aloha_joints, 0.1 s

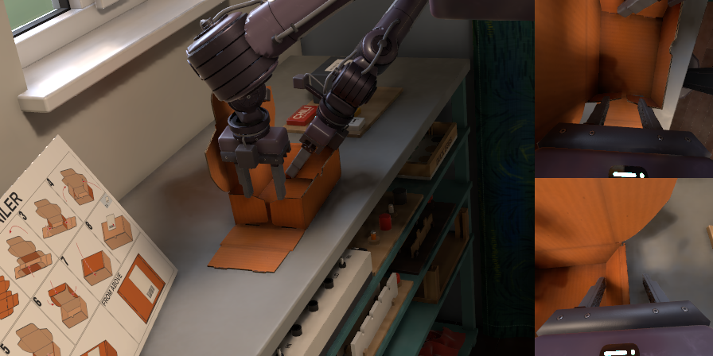R joints 46 36 -100 93 -2 -51 94, 485 -84 30, 61 9 -79, 13 -99 0, 67. L joints 56 37 -83 89 -67 -22 52, 446 117 74, 3 -14 -99, -99 -14 -1, 51. Torso joints 946. Base. Camera -320 1284 774, 49 -76 -44, -87 -48 -14
[0.974, 0.639, -1.455, 1.557, -1.161, -0.390, 0.906, 0.46, 0.799, 0.635, -1.742, 1.626, -0.032, -0.894, 1.633, 0.60, 0.946, 0.000, 0.000, 0.000]

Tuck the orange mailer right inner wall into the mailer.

[0.968, 0.632, -1.461, 1.539, -1.154, -0.387, 0.897, 0.47, 0.797, 0.631, -1.740, 1.619, -0.035, -0.891, 1.634, 0.24, 0.946, 0.000, 0.000, 0.000]
